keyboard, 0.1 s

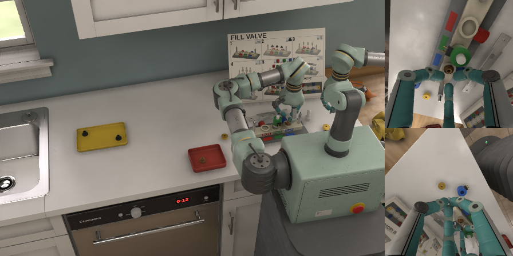R 518 1176 1342, 0 100 0, -80 0 -60, 3, tips 0 -9 146, 9 5 146, -8 4 146. L 361 1235 1355, 0 100 0, -92 1 40, 19, tips 0 18 132, 16 -9 132, -15 -9 132. Base. Camera 1312, -1 69 73, 100 2 0

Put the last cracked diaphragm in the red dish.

R> x3 L> f7
